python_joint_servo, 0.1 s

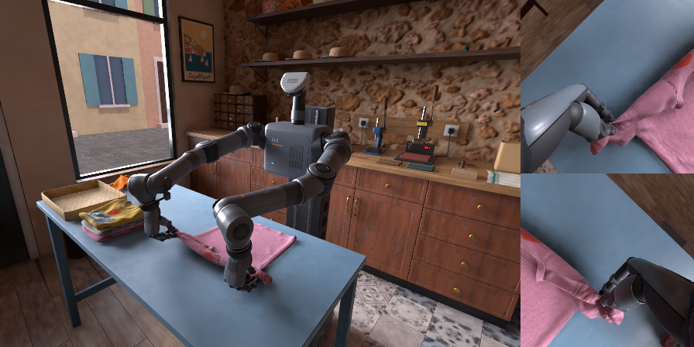R joints 75 26 -64 40 86 -95 24, 639 -161 52, -76 1 -65, 65 7 -76, 0, tips 16 40 125, 24 53 126, 6 51 126, -13 48 121. L joints 72 29 -57 40 79 -98 19, 638 207 51, -76 1 -65, -65 7 76, 0, tips 16 -35 125, 24 -51 125, 6 -51 125, -13 -48 121. Torso joints 596. Base. Camera 1138 623 562, -76 -58 -30, -61 79 2
right.servo_j([1.311, 0.460, -1.117, 0.690, 1.503, -1.659, 0.415])
right.gripper.move(0.000)
right.move_thumb(0.016, 0.040, 0.125)
right.move_index(0.024, 0.053, 0.126)
right.move_middle(0.006, 0.051, 0.126)
right.move_ring(-0.013, 0.048, 0.121)
left.servo_j([1.249, 0.506, -0.999, 0.703, 1.379, -1.705, 0.332])
left.gripper.move(0.000)
left.move_thumb(0.016, -0.035, 0.125)
left.move_index(0.024, -0.051, 0.125)
left.move_middle(0.006, -0.051, 0.125)
left.move_ring(-0.013, -0.048, 0.121)
torso.move(0.596)
base.move(0.000, 0.000, 0.000)

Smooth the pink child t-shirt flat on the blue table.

right.servo_j([1.318, 0.443, -1.122, 0.657, 1.499, -1.657, 0.402])
right.move_thumb(0.023, 0.078, 0.105)
right.move_index(0.022, 0.030, 0.115)
right.move_middle(0.006, 0.038, 0.119)
left.servo_j([1.267, 0.477, -1.010, 0.641, 1.375, -1.705, 0.308])
left.move_thumb(0.021, -0.074, 0.106)
left.move_index(0.022, -0.028, 0.114)
left.move_middle(0.006, -0.039, 0.118)
